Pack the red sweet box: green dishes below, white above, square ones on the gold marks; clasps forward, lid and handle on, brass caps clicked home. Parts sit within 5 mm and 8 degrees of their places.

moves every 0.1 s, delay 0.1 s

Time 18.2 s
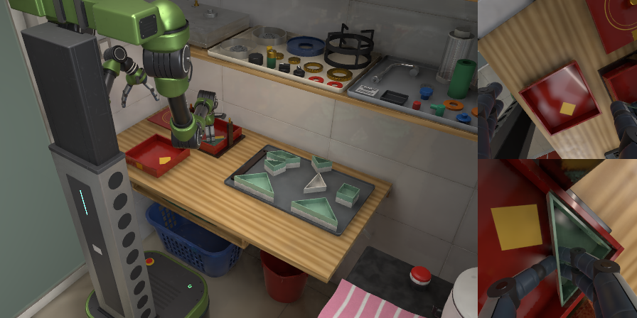C536 R467783675507598481513481403000t500492644i512506647m488506646e452717584 L391732679500600500595500532126t500575645i512426647m488426647e353721603

Rt500498500i500502500m500502500
Rt500497499i500503499m500503499
Rt500496499i500504499m500504499
Rt500493500i500508500m500508500
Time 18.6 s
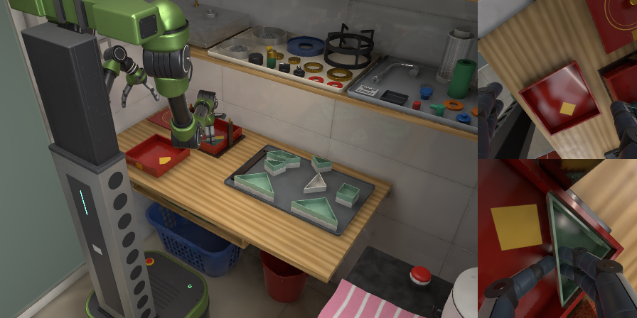C536 R467783675507598481513481403003t500489645i512508647m488508647e452717584 L391732679500600500595500532126t500575645i512426647m488426647e353721603

Rt500495501i500507500
hold
Ri500502500m500502500
R500497499
R500486499
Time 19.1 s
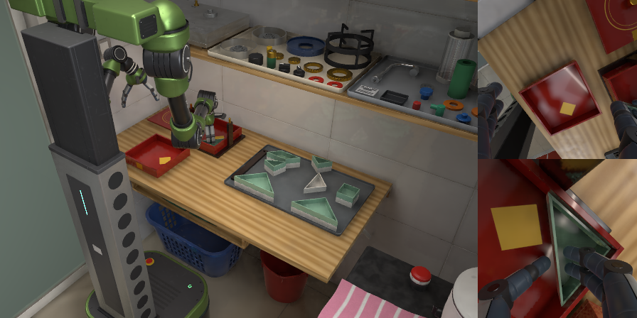C536 R467783675507598481513481403016t500483645i512516646m488516647e452717584 L391732679500600500595500532126t500575645i512426647m488426647e353721603

R501473497
R509458488500504500500
R518449476500508501500
R531448462500512501500
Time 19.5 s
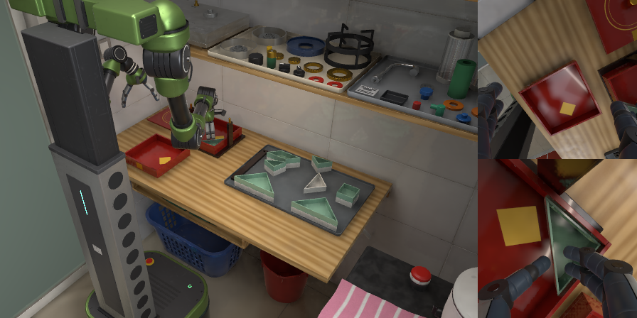C536 R468777675507598482512481403016t500483645i512516646m488516647e452717583 L391732679500600500595500532126t500575645i512426647m488426647e353721603

R540452451500515501500
R550458447500517501500
R558465447500519501500
R566474453499520501500
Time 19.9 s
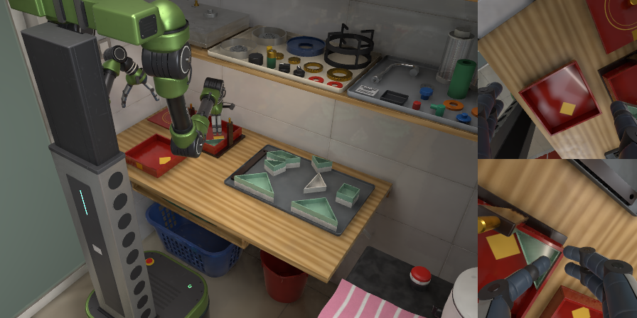C536 R479761662503598482498482402016t500483645i512516646m488516647e453720573 L391732679500600500595500532126t500575645i512426647m488426647e353721603

R573483459499520501500
R578494468499521500500
R582504476500521500500
R583513485500521500500
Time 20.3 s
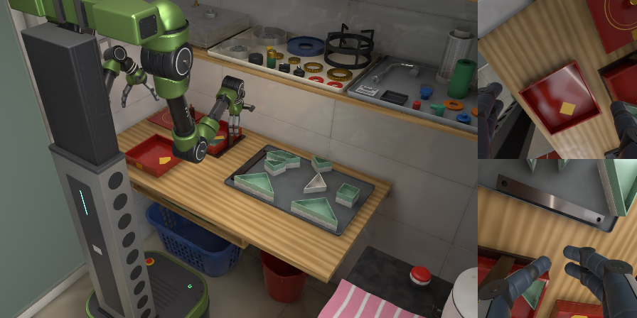C536 R500755648497598482477482404016t500483645i512516646m488516647e456720569 L391732679500600500595500532126t500575645i512426647m488426647e353721603

R583520491501520500500
R582523496501519500500
R580525498501518499500
R573523500500515499500
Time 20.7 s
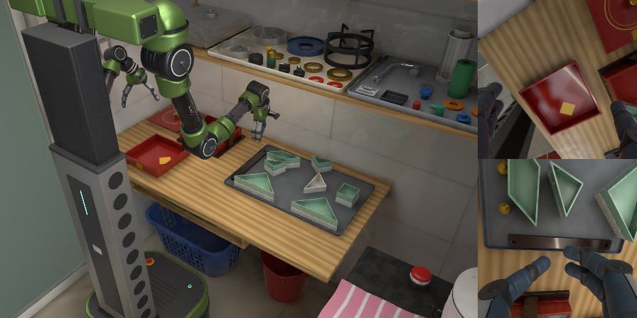C536 R526760644492598484457482412016t500483645i512516646m488516647e466718574 L391732679500600500595500532126t500575645i512426647m488426647e353721603

R564521501500513499500
R552517502501510499500
R540513503501507499500
R525508503
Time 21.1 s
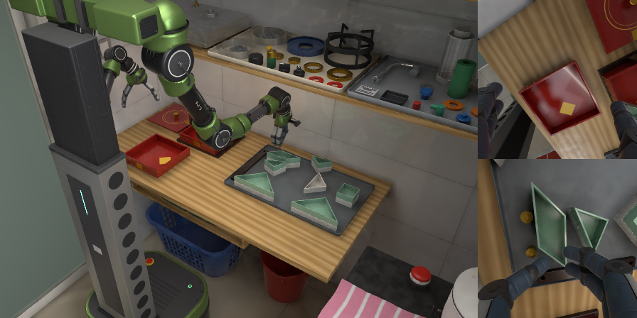C536 R547767644489598485444481419016t500483645i512516646m488516647e478712580 L391732679500600500595500532126t500575645i512426647m488426647e353721603

R513504502
hold
hold
hold
